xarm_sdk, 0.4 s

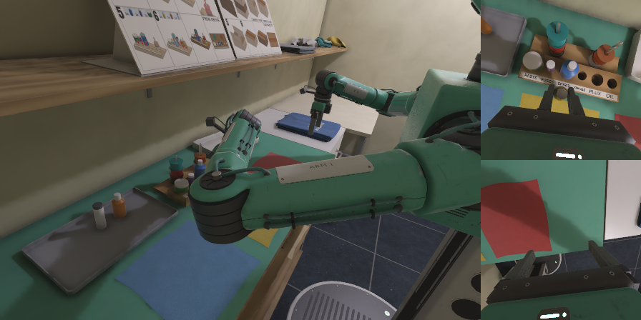R 446 -367 163, 0 0 -100, 0 -100 0, 110. L 652 118 101, 50 3 -87, 6 -100 0, 27. Base. Camera 237 743 546, 39 -79 -48, -86 -49 10
right.set_servo_cartesian([446.4, -367.4, 162.6, -179.9, 0.1, 0.0])
right.set_gripper_position(850)
left.set_servo_cartesian([651.7, 117.9, 100.9, -179.8, -29.8, 3.3])
left.set_gripper_position(208)
base.move(0.0, 0.0, 0.0)

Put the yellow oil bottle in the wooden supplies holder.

right.set_servo_cartesian([446.4, -367.7, 162.4, -180.0, 0.1, 0.0])
left.set_servo_cartesian([658.9, 38.1, 99.4, -180.0, -30.2, 0.1])
left.set_gripper_position(171)
base.move(0.0, -0.1, 0.0)
